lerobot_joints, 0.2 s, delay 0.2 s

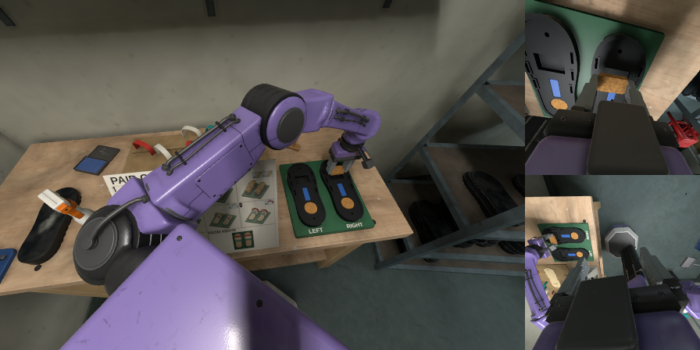R joints 156 50 57 97 80 136 -151, 420 -260 449, 0 0 -100, -62 -78 0, 94. L joints 111 -12 19 53 4 -70 88, 616 51 77, -1 0 -100, 68 -73 -1, 51. Torso joints 824. Base. Head 34 55. Camera 110 40 649, 47 32 -82, 56 -83 0
{"right_j1.pos": 155.9, "right_j2.pos": 49.7, "right_j3.pos": 57.2, "right_j4.pos": 96.8, "right_j5.pos": 80.3, "right_j6.pos": 136.1, "right_j7.pos": -151.5, "right_grip.pos": 100, "left_j1.pos": 110.9, "left_j2.pos": -12.1, "left_j3.pos": 18.6, "left_j4.pos": 53.0, "left_j5.pos": 3.8, "left_j6.pos": -69.6, "left_j7.pos": 88.2, "left_grip.pos": 54, "t1.pos": 824.2, "forward.pos": 0.0, "left.pos": 0.0, "turn_left.pos": 0.0, "pan.pos": 34.0, "tilt.pos": 55.3}

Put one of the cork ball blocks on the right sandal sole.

{"right_j1.pos": 156.0, "right_j2.pos": 49.8, "right_j3.pos": 57.2, "right_j4.pos": 96.8, "right_j5.pos": 80.2, "right_j6.pos": 136.1, "right_j7.pos": -151.5, "right_grip.pos": 100, "left_j1.pos": 108.0, "left_j2.pos": -13.2, "left_j3.pos": 18.4, "left_j4.pos": 50.0, "left_j5.pos": 3.3, "left_j6.pos": -68.9, "left_j7.pos": 87.2, "left_grip.pos": 48, "t1.pos": 824.3, "forward.pos": 0.0, "left.pos": 0.0, "turn_left.pos": 0.0, "pan.pos": 34.0, "tilt.pos": 55.2}
